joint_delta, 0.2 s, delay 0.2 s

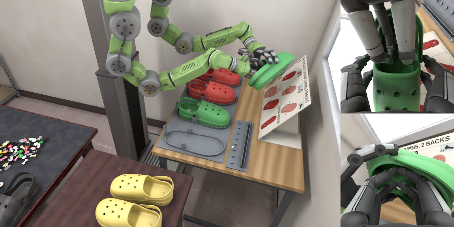R joints -26 -18 48 85 13 -53 128, 616 58 275, 85 40 -34, 27 -89 -37, 0, tips 19 -6 147, 18 7 147, -18 7 147, -18 -7 147. L joints 8 -13 57 69 81 -86 -29, 629 76 279, 60 -71 -37, -26 27 -93, 110, tips 18 62 147, 18 -64 147, -18 -54 147, -18 53 147. Torso joints 726. Base. Camera 571 -1011 898, -28 70 -66, 94 34 -3

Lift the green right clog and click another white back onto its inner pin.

R495497492499490514502500t500505498i500494497m500493497r500506497 L498503503500498499506485t500445493i499579480m499575470r499428472 B500500500
